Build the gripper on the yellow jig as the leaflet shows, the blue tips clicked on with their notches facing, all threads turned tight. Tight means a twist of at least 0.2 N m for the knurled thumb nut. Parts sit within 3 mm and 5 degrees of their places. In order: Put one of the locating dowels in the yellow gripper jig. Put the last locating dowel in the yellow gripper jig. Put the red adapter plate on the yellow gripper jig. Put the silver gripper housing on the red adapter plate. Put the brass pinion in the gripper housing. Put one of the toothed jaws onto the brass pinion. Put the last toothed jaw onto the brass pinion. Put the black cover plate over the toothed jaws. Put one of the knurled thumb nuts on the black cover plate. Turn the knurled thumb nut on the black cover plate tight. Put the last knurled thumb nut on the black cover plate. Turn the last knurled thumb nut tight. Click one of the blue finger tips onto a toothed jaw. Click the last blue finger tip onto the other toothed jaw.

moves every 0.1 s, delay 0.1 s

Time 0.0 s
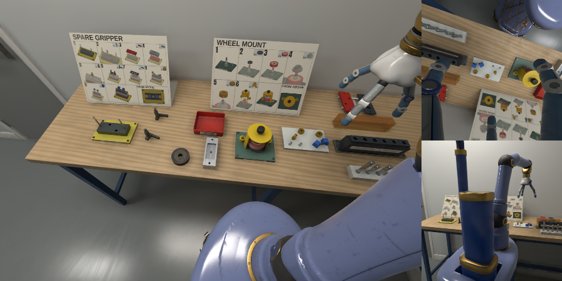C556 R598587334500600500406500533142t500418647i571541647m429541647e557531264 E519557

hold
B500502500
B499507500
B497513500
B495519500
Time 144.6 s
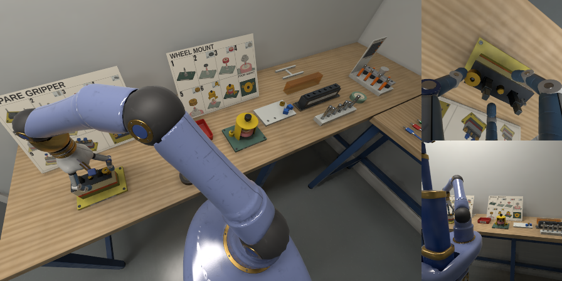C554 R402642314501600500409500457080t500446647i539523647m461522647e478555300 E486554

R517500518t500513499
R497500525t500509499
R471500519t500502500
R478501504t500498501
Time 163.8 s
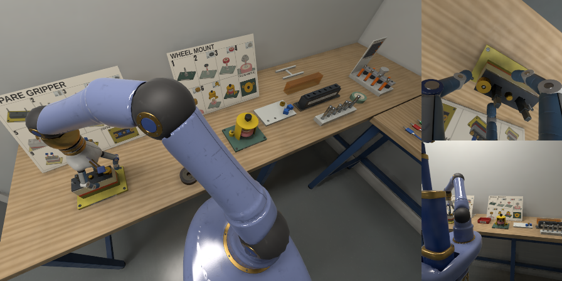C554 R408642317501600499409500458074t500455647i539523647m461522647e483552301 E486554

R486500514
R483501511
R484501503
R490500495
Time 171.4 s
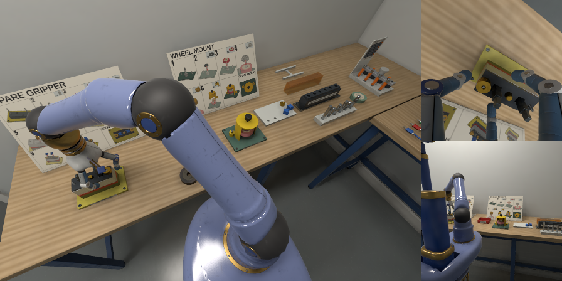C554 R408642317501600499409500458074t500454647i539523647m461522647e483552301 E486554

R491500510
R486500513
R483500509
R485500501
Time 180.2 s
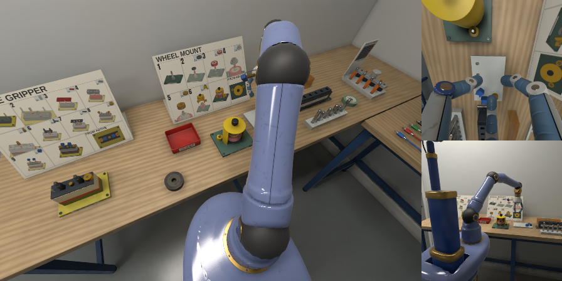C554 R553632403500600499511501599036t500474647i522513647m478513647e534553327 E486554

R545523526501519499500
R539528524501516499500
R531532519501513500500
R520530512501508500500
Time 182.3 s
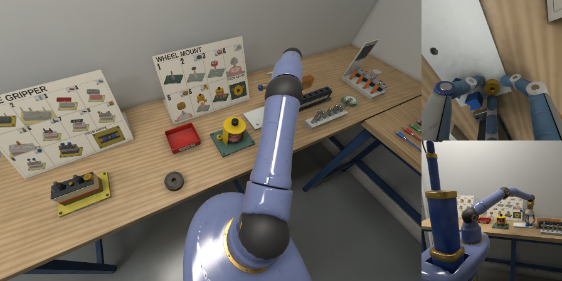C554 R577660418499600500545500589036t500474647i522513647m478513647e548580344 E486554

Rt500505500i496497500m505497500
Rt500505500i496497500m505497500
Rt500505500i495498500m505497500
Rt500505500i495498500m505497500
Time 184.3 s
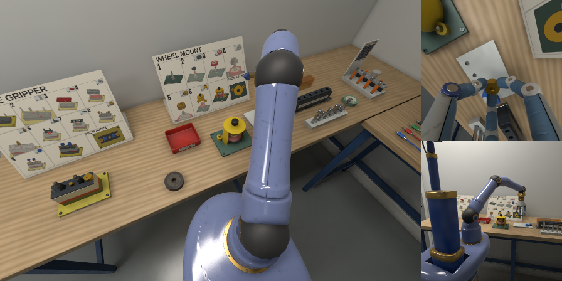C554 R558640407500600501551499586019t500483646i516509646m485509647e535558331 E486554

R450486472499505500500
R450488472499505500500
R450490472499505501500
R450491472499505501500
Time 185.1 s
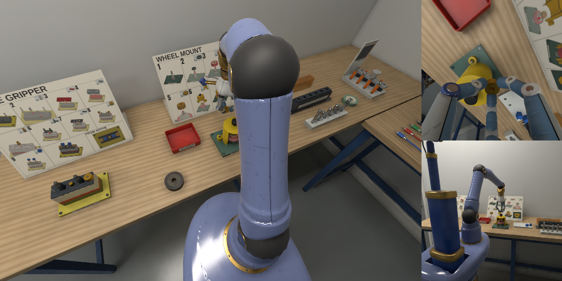C554 R513630381500600500564500577019t500483646i516509646m485509647e519539306 E486554

R450495472499505501500
R451496472499505501500
R451496472500505500500
R450496472500505500500
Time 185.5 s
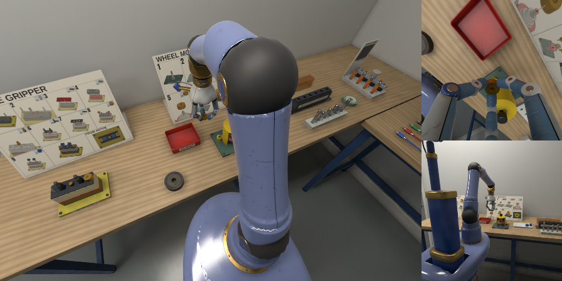C554 R491628369500600500570500572019t500483646i516509646m485509647e515536298 E486554

R449496472499505501500
R450497472499505500500
R450498472500505500500
R450498472500505501500
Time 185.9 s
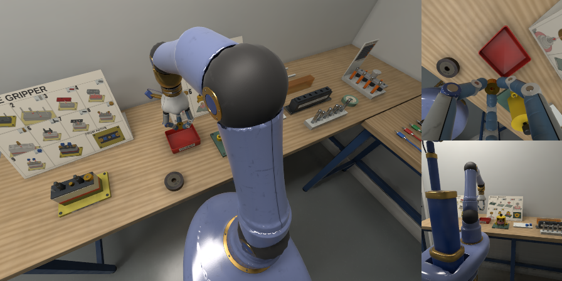C554 R469626356501600500575500566019t500483646i516509646m485509647e511536293 E486554

R451498472500505501500
R450498472500505500500
R450499472499505500500
R449500472499504501500
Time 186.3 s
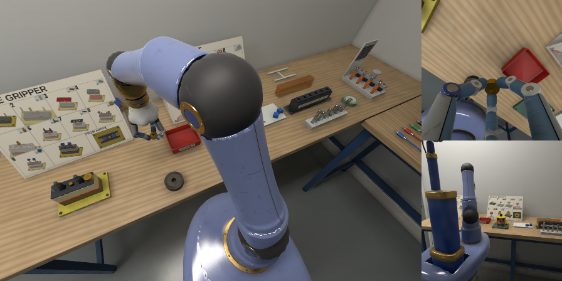C554 R447626344501600500580499560019t500483646i516509646m485509647e504537291 E486554

R451500472500505501500
R450499472500505501500e473511494
R450499472500505500500
R450500472500505500500
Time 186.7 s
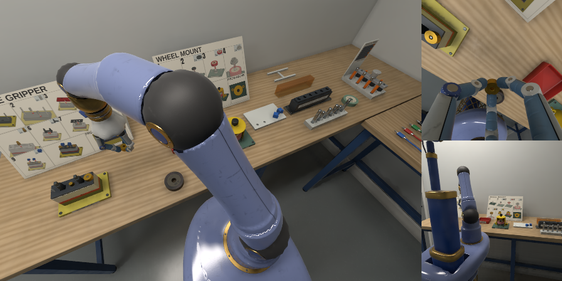C554 R425625331501600499584500554019t500483646i516509646m485509647e493541289 E486554

R451501472500505501500
R451501472500505501500
R451501472500505501500
R453502474500504501500
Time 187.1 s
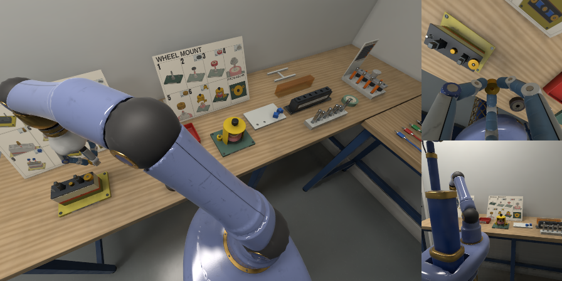C554 R406626320501600499588499548019t500483646i516509646m485509647e479550287 E486554

R457501476500504501500
R467501481500503501500
R478501487500502501500
R490500494
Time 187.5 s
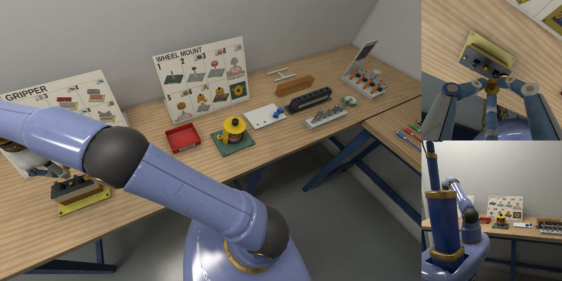C554 R388626309501600499591500542019t500483646i516509646m485509647e466563286 E486554

R497500498
hold
hold
hold
B499505500
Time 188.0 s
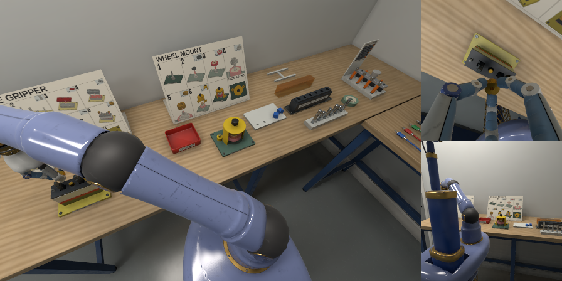C554 R386627308500600499591500542019t500483646i516509646m485509647e463565285 E486554

B497515500
B496523500
B495527500
B495526500
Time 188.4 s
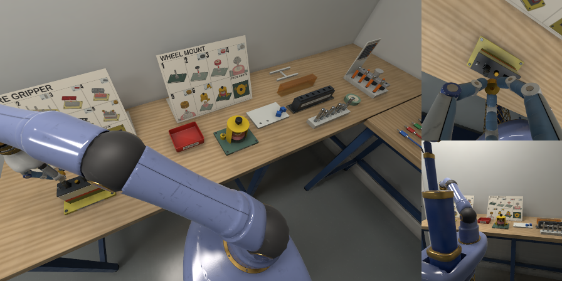C554 R386627308500600499591500542019t500483646i516509646m485509647e464565285 E486554

B496522499
B498512500
hold
hold
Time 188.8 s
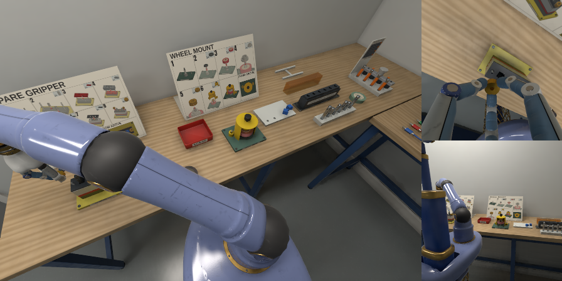C554 R386627308501600499591500542019t500483646i516509646m485509647e464565286 E486554

hold
hold
hold
R501498500
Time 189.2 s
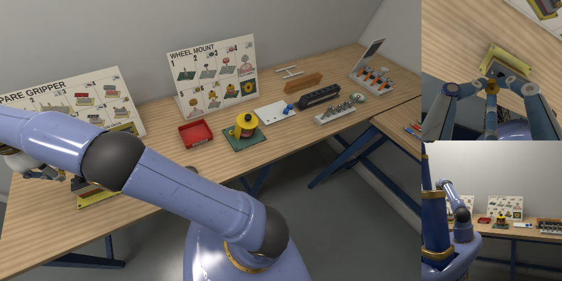C554 R386627308500600499591500542019t500483646i516509646m485509647e464565285 E486554

R500494500
R500492500
R500500500
R500511500t500507497i488494494m512495494
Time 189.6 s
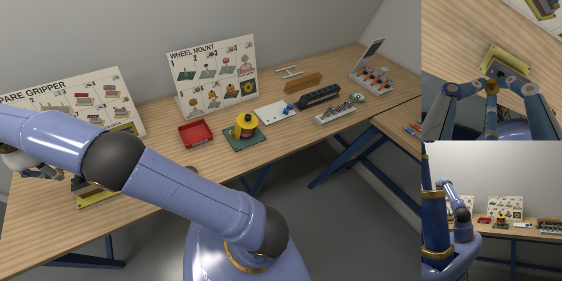C554 R386625308500600499591500542019t500483646i516509646m485509647e463565285 E486554

R500521500
R500525500499500500500
R500522499
R501516500
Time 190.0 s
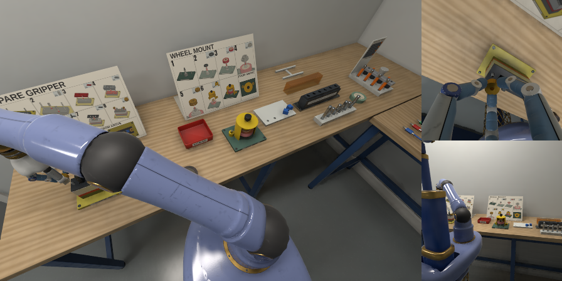C554 R386633308501600498591500542019t500483646i516509646m485509646e463566285 E486554

R501508500
R500502500
R500500500
hold
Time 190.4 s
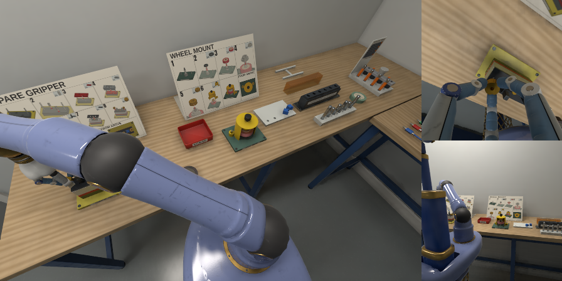C554 R386637308500600498591501542019t500483646i516509646m485509646e463566285 E486554

R501500500
R501503500501500500500
R502506500501500501500
R502507500
R501505500
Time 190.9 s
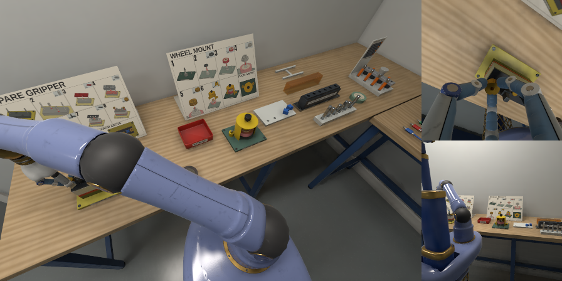C554 R386639308500600499591501542019t500483646i516509646m485509646e463566285 E486554

R500506500m511494494
R500507500
R500504500
hold
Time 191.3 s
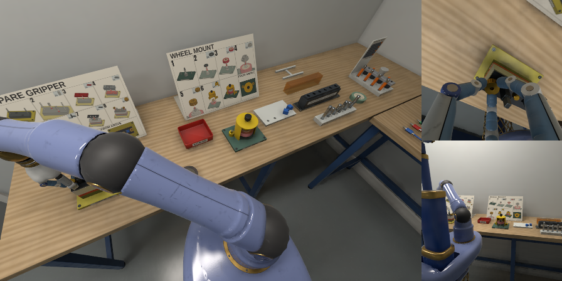C554 R386641308500600499591501542019t500483646i516509646m485509646e463566285 E486554

hold
Rt500504499i494497498m505497498
Rt500499500i500500501m501500500
Ri501501500m499501500
Rt500498500i501501500m499501500
Rt500498500i501501499m498501500
Rt500497500i502501500m498501500
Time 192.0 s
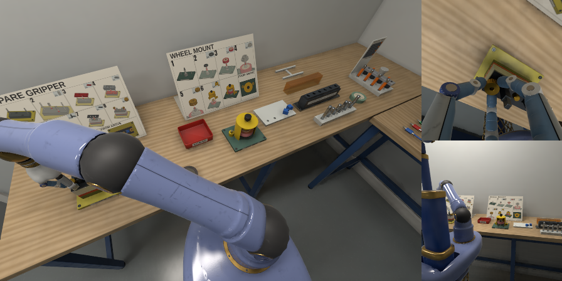C554 R386642308500600499591501542023t500481647i518509647m484509646e463566285 E486554

Rt500492500i507505500m493504500
Rt500487500i512507500m488507500
Rt500483500i515509500m484509500
Rt500483500i516509500m484510500
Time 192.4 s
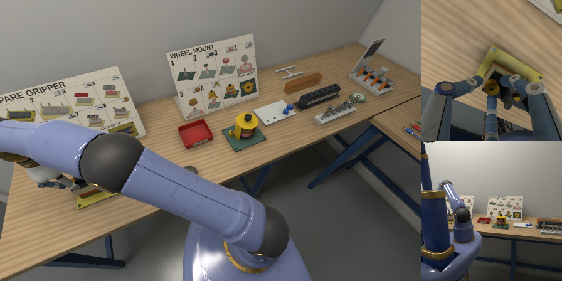C554 R386642308500600499591501542038t500472647i524513647m478513646e463566285 E486554

Ri511507500
Rt500494500i506504500
hold
hold
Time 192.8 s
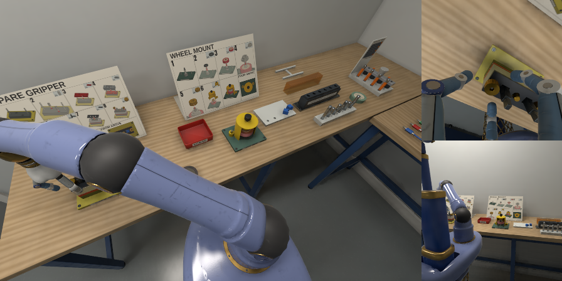C554 R386642308500600499591501542072t500456647i538522647m462522646e463566285 E486554

R502500501m499500500
R506500502
R518500500
R535499495
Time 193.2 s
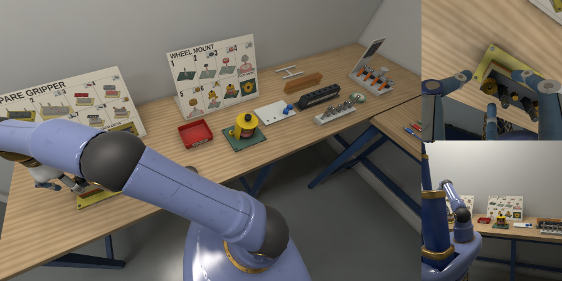C554 R388642309500600499591501542073t500455647i539522647m461522646e464565285 E486554

R533499497
R511499506
R492501513
R488501514
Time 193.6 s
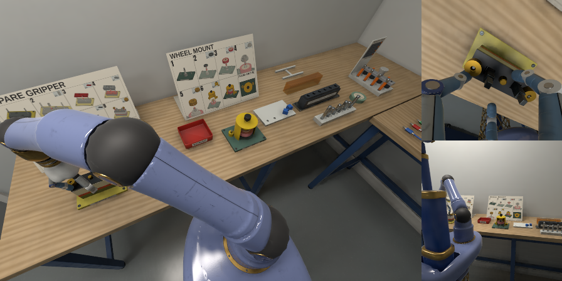C554 R397642309499600498591501542073t500455647i539522647m461522646e471556284 E486554

R494500520
R501501523
R498500512t500509499
R485500491t500513499
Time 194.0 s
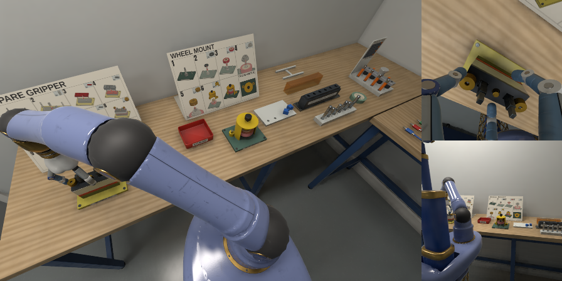C554 R394642316499600498591501542079t500446647i539522647m461522646e469560287 E486554

R491500477t500512499
R518500476
R529498488t500499500
R511498504t500498500
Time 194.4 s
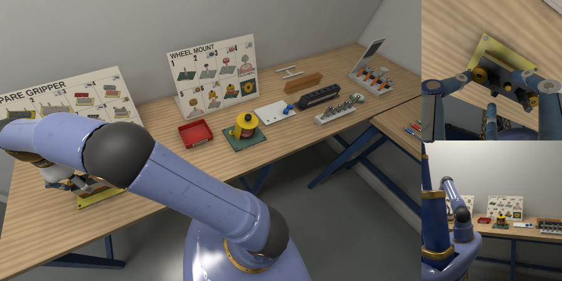C554 R396642308499600499591501542073t500458646i542523647m461522646e469558284 E486554

R492500513
R488501514t500497500
R493501520
R501501524t500503500
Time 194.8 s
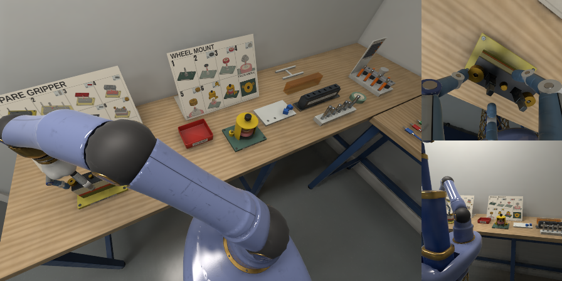C554 R395642311500600498590501543076t500451647i539523647m461522646e469558286 E486554

R498500513t500509500
R485500491t500512500
R490500477t500512500
R518500476
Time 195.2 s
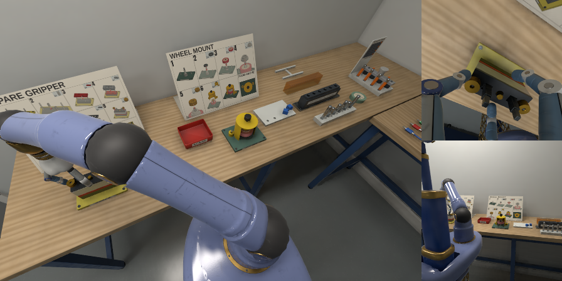C554 R391642312500600498591501542074t500455647i539523647m461522646e466562287 E486554

R529499489t500499500
R511498504
R492500513t500497500
R488501514
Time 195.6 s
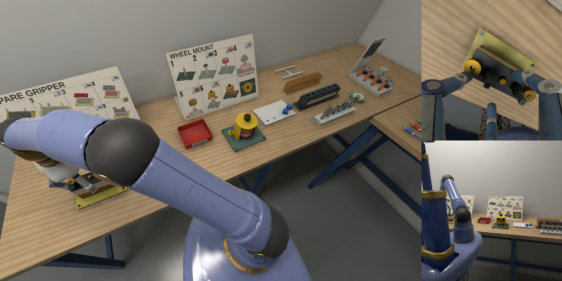C554 R397642309500600498591501542073t500457647i539523647m461522646e471556284 E486554

R493501520t500499500
R500501524
R498500513t500509499
R485500490t500512499
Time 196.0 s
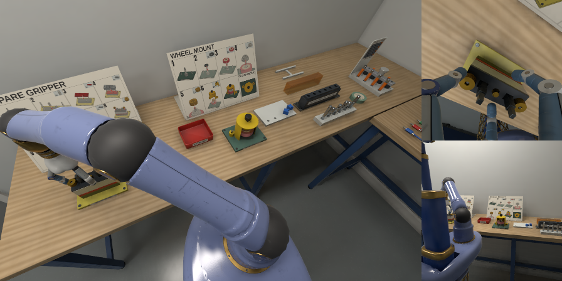C554 R394642316499600498591501542080t500447647i539523647m461522646e468560287 E486554

R490500477t500511499
R518500477
R529498489t500499500
R511498503
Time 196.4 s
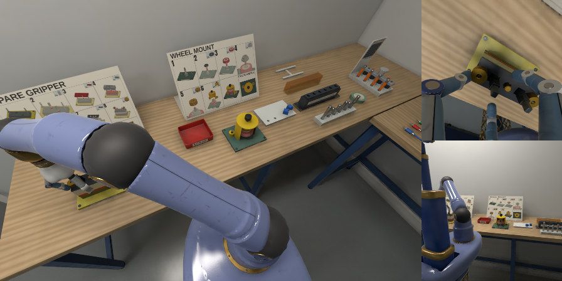C554 R396642308499600499591501542074t500457646i542523647m461522646e469558284 E486554

R493501512t500498501
R488501514
R493500520t500499501
R501501524
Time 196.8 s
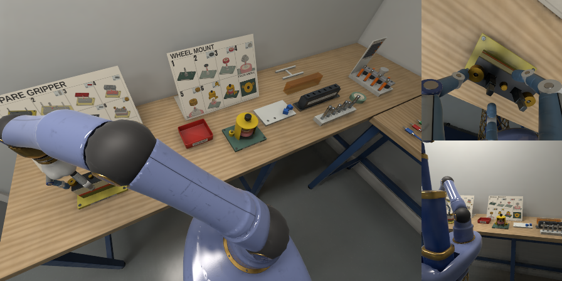C554 R394642311499600498590501543077t500450647i539523647m461522646e469558285 E486554

R498501513t500508499
R485500491t500512499
R490500477t500512499
R518500476t500506499
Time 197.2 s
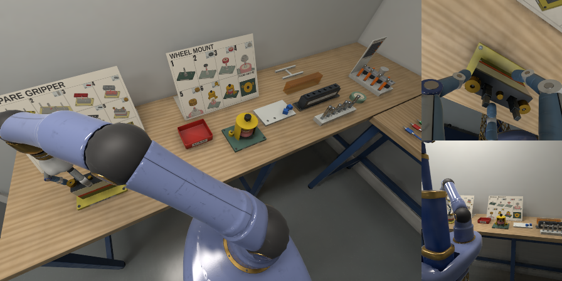C554 R391642312500600498591501542074t500455647i539523647m461522646e466562287 E486554

R529499489t500499500
R511498504
R492500513t500497500
R488501514
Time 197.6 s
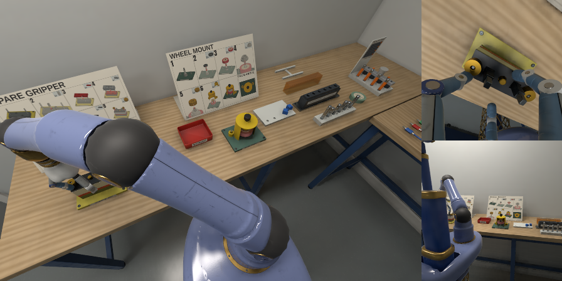C554 R397642309500600498591501542073t500457646i540523647m461522646e471556284 E486554

R493500520t500499500
R500501524t500504500
R498500513t500509500
R485500490t500512500
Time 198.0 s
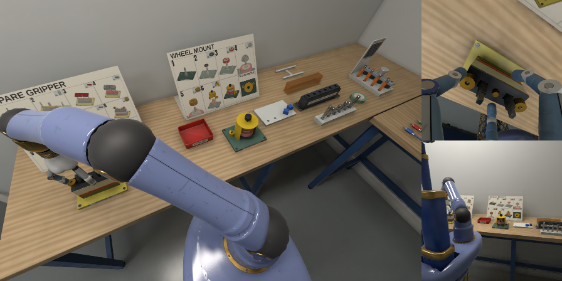C554 R394642316499600498591501542080t500447647i539523647m461522646e468560287 E486554

R490500477t500511500
R518500477
R529499488t500499500
R512498503
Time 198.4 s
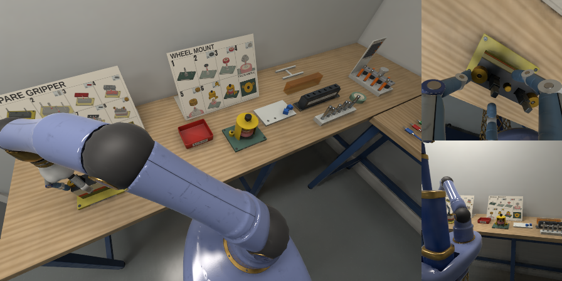C554 R396642308499600499591501542073t500457647i540523647m461522646e469558284 E486554

R492500513t500497500
R488501515
R493500520
R501501523
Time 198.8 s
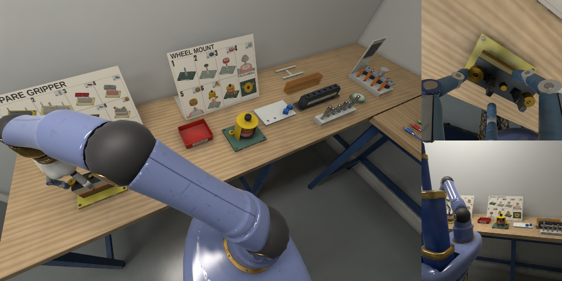C554 R394642312499600498590501543078t500449647i539523647m461522646e469558285 E486554

R498500512t500509499
R485500491t500513499
R490500477t500512499
R518500476
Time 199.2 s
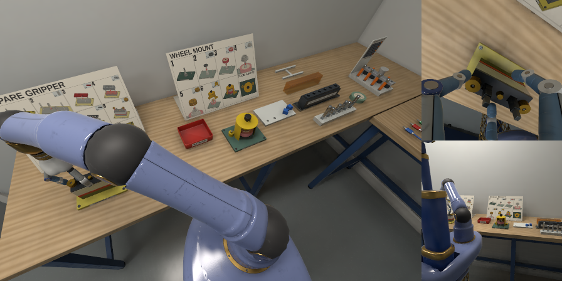C554 R391642312500600498591501542073t500456646i539523647m461522646e466562286 E486554

R529499489t500499500
R512498504t500498500
R492500513t500497500
R488501514
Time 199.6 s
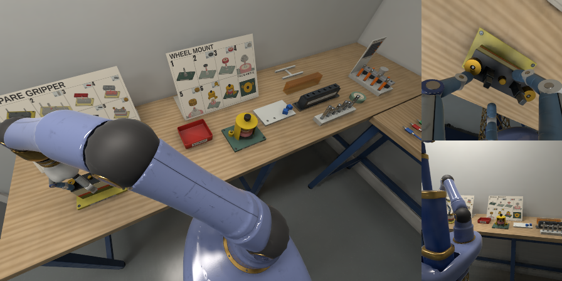C554 R397642309500600498591501542072t500458646i540523647m461522646e471556283 E486554

R493501520t500498501
R500501524
R497500513t500508500
R485500491t500512499
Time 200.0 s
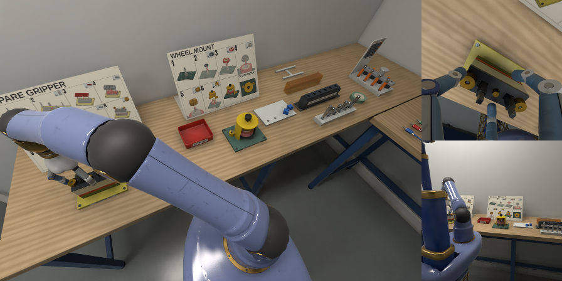C554 R394642316499600499591501542080t500446647i539523647m461522646e468560287 E486554

R480500481t500511499
R488500487
Rt500499500
hold
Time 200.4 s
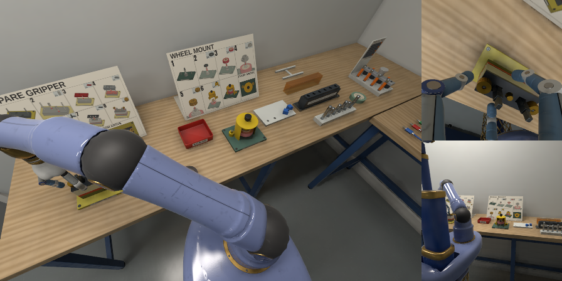C554 R388642310500600499591501542072t500458646i539523647m461522646e464564285 E486554

hold
hold
R520500493t500499500
R537499488
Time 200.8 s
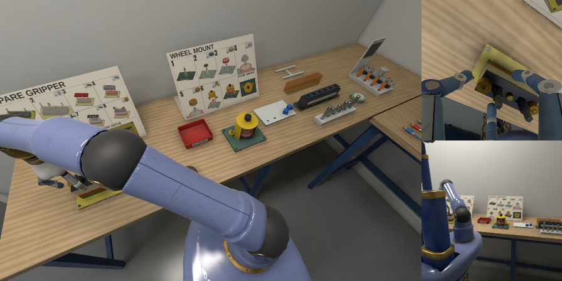C554 R389642310500600499591501542073t500456646i539523647m461522646e464564285 E486554

R525497496
R500499509
R488502515
R490501516
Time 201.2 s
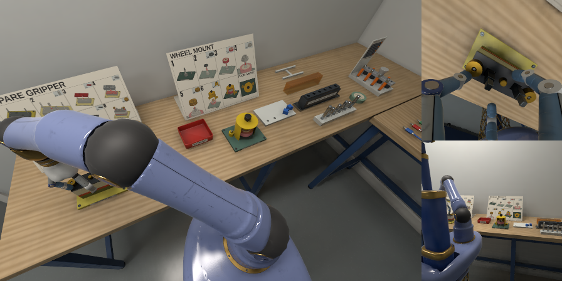C554 R396642309500600498590501543074t500454646i539523647m461522646e471556284 E486554

R497500522t500503500
R501500521t500507500
R492500502t500511500
R483500481t500512499
